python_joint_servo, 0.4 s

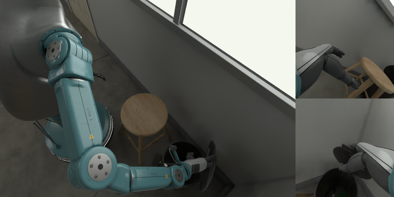R joints -36 63 23 76 -8 16 124, 396 -639 565, 44 36 -82, 71 -70 7, 82, tips 18 40 122, 24 135 107, 4 140 114. L joints -18 23 -33 86 7 36 73, 247 67 479, 26 -93 -25, -96 -28 6, 96, tips 15 12 123, 21 -106 124, 4 -106 125. Torso joints 86. Camera 122 -638 1292, 33 42 -84, 80 -60 1
right.servo_j([-0.621, 1.093, 0.394, 1.327, -0.146, 0.274, 2.166])
right.gripper.move(0.082)
right.move_thumb(0.018, 0.040, 0.122)
right.move_index(0.024, 0.135, 0.107)
right.move_middle(0.004, 0.140, 0.114)
left.servo_j([-0.322, 0.402, -0.584, 1.494, 0.123, 0.634, 1.277])
left.gripper.move(0.096)
left.move_thumb(0.015, 0.012, 0.123)
left.move_index(0.021, -0.106, 0.124)
left.move_middle(0.004, -0.106, 0.125)
torso.move(0.086)

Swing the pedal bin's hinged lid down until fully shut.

right.servo_j([-0.528, 0.779, 0.382, 1.523, -0.376, 0.074, 1.819])
right.move_index(0.025, 0.134, 0.107)
right.move_middle(0.004, 0.139, 0.114)
